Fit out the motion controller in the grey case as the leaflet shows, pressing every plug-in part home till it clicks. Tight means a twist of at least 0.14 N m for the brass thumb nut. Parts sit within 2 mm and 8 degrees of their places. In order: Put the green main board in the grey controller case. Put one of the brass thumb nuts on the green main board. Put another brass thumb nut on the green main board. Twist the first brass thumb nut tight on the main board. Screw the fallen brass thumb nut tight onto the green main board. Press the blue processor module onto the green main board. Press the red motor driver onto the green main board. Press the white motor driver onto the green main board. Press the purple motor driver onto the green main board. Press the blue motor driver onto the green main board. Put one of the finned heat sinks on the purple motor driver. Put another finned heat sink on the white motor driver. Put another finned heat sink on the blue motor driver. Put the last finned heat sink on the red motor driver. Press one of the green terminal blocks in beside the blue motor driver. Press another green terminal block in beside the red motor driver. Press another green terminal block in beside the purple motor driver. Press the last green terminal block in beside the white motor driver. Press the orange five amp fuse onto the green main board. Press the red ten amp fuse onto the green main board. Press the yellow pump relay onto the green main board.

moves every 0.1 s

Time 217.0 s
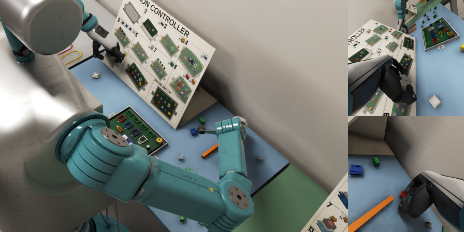C551 R551780446501600502548497588003t518534606i518560608m506543573e531712354 L448761516503600499405503533023t517480606i517427608m506456574e360687515

Ri501493497m500500497
Rm500500497
Rm500500497
Rm500500497
hold
Rm500500497
hold
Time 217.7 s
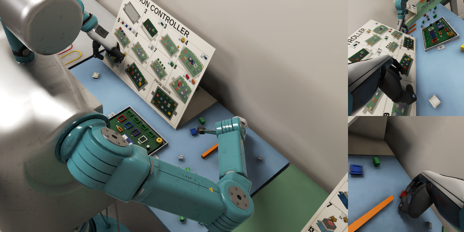C551 R551780446501600502548497588003t518534606i518560608m506543567e531712354 L448761516503600499405503533023t517480606i517427608m506456574e360687515

Rm500500497
hold
R500500500
R500498500m500501499
R500496500
R501493501
